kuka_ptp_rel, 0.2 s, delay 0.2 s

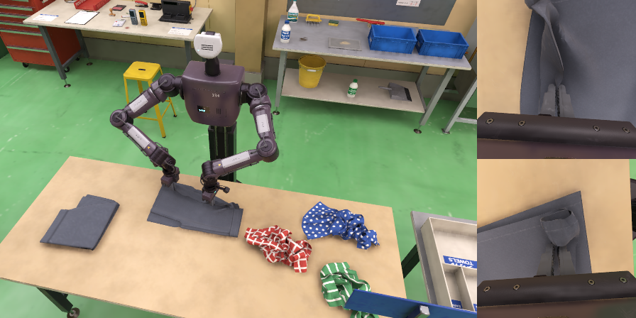R joints 53 49 -85 110 -75 -31 69, 353 -181 823, 1 0 -100, -97 23 -1, 8. L joints 71 22 -102 91 -70 -19 55, 411 57 822, 0 0 -100, 97 -23 0, 4. Torso joints 798. Base. Camera 1396 371 2217, -69 -12 -72, -19 98 1

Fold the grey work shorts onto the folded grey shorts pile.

R: PTP_REL {A1 8.27, A2 1.69, A3 -4.76, A4 5.49, A5 0.05, A6 0.99, A7 3.60}
R: GRIP(0.0)
L: PTP_REL {A1 5.88, A2 0.43, A3 -2.58, A4 5.58, A5 0.02, A6 0.22, A7 5.56}
L: GRIP(0.0)
